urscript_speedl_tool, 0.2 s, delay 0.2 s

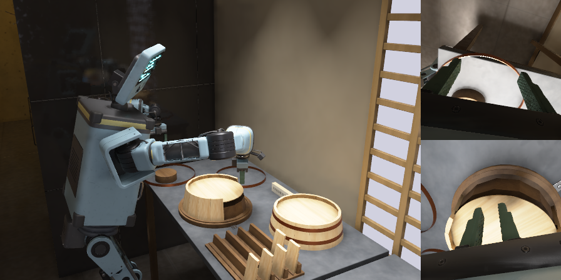R 132 723 1587, 2 98 17, -6 17 -98, 24. L -323 753 2154, 1 100 -2, 89 0 46, 88. Base. Camera 884, 0 32 95, 100 1 0

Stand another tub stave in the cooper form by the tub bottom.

speedl(in_tool([0.010, 0.259, -0.031, 0.02, -0.26, -1.45]), a=5) # right
rq_move(200) # right
speedl(in_tool([0.000, 0.000, 0.000, 0.00, 0.00, 0.00]), a=5) # left
rq_move(51) # left
set_base([0.000, 0.000, 0.00])
